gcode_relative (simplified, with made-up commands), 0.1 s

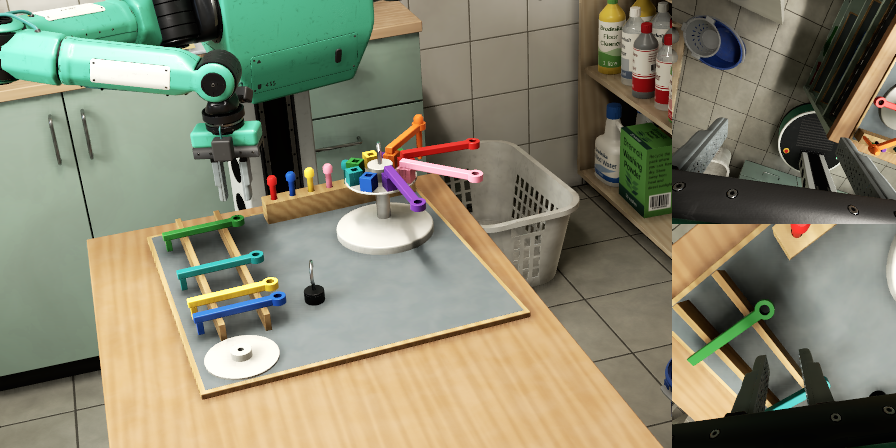R 469 -289 982, 1 0 -100, 55 83 1, 31. L 568 348 1238, 0 0 -100, 0 -100 0, 110. Base. Camera 2109 -819 1794, -81 35 -46, 44 89 -9

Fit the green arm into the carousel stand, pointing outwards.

T1 G91 G1 X-9.7 Y-12.7 Z-5.0 A0.1 B0.0 C-11.8 S30.9
